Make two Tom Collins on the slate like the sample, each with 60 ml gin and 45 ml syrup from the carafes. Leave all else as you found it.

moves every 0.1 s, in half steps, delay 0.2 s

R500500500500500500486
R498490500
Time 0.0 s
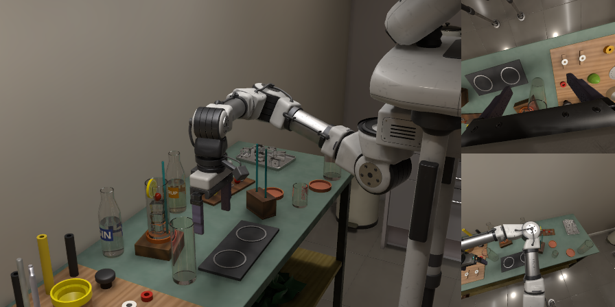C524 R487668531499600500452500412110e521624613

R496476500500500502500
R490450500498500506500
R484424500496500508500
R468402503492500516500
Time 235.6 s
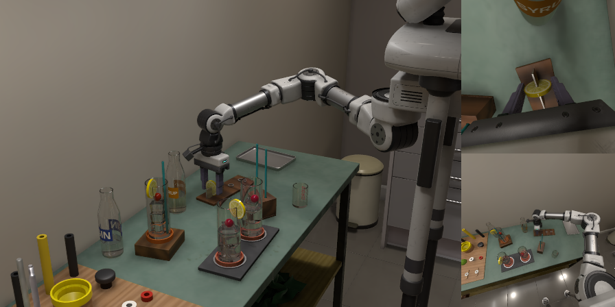C524 R484712659500600500426500567049e564635695

hold
hold
R500500500500500500497
hold
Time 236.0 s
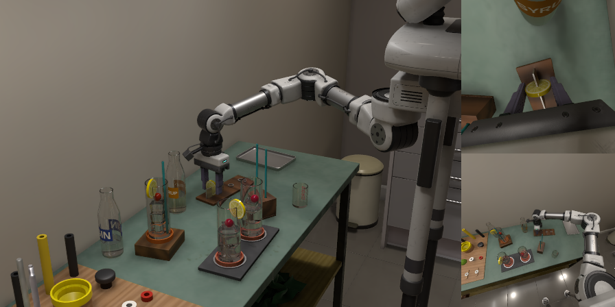C524 R484712659500600500426500567048e564635695

hold
R500486500
R500472500
R500458500
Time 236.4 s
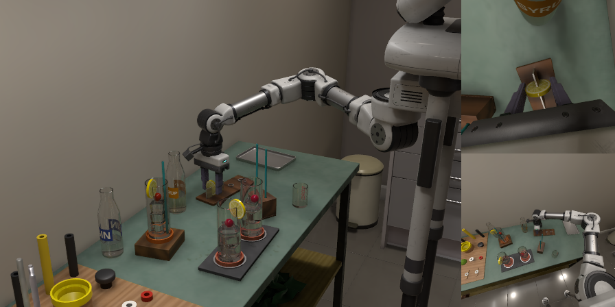C524 R484711659500600500426500567047e564635695

R502452498
R506440488
R512430476
R519416462
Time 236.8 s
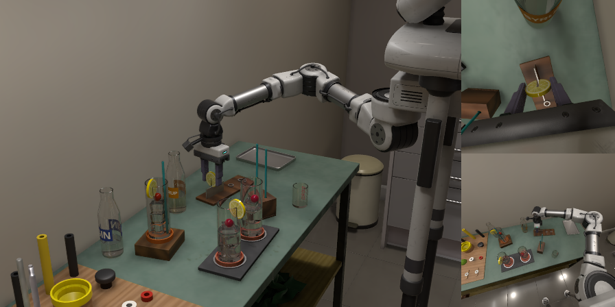C524 R485702658500600500426500567047e566630695

R525408449
R529402443
R531402441e504462488
R533406437e498478490
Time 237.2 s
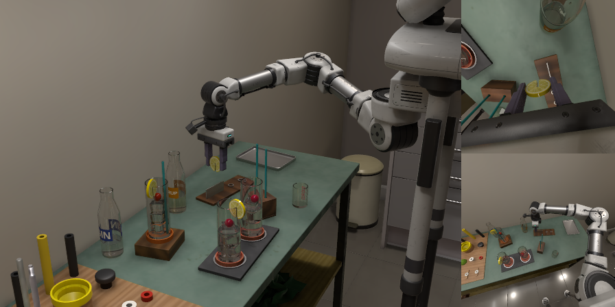C524 R489683648500600500426500567047e567620692

R535414431e496474486
R542434419e486486486
R548456407500502498500e476500486
R552482399
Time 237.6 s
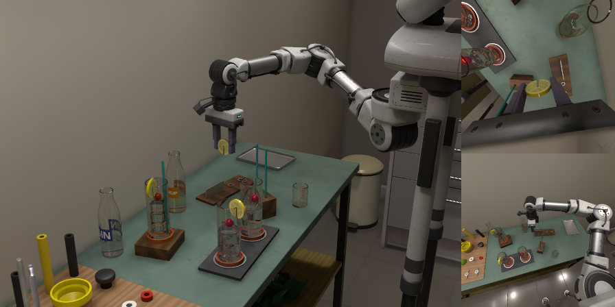C524 R496666634500600500426500568047e567615690

R552498397
R554508395e461504473
R554514397e449520469
R550520401e449514465
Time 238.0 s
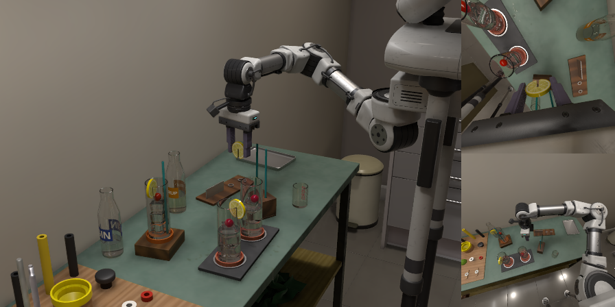C524 R507664613500600500427499568047e560614685

R544520411500502500500e457498461
R535514433
R523510456
R510506480
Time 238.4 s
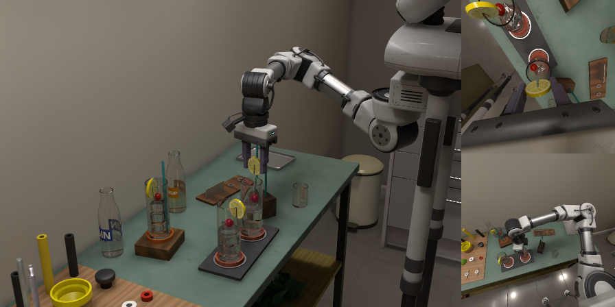C524 R516667595499600501427499569047e551615677

hold
hold
hold
R498502500
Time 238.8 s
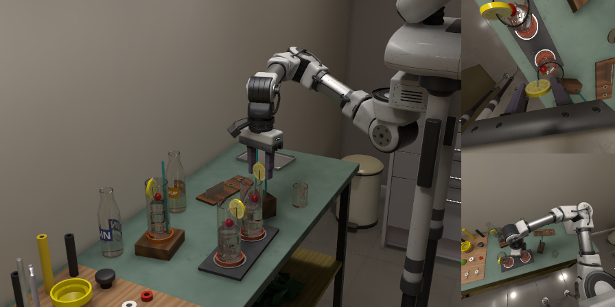C524 R517668592500600500427499569047e550614676

R498506498
R498510498
R498512498
R498512500
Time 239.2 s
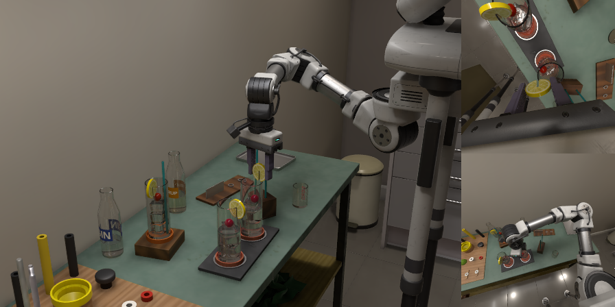C524 R517669592500600500427500569047e549615676

R498512500
R500512500
R500512500
R500512500
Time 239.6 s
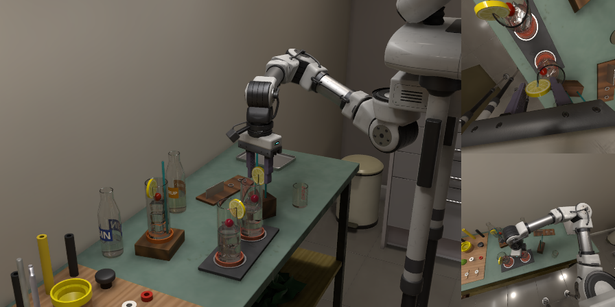C524 R517672592500600500427500569047e549616676

R500512500
R500512500
R500512500
R500514500
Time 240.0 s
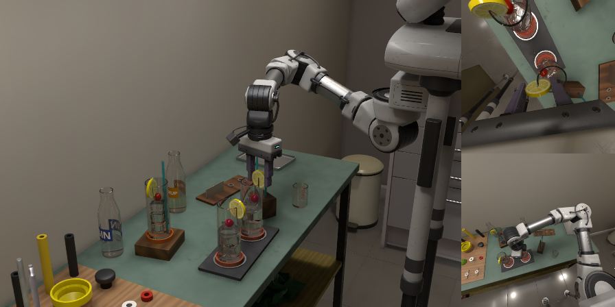C524 R517674592500600500427499569047e549617676

R500514500
R498514500
R498514498
R500514498
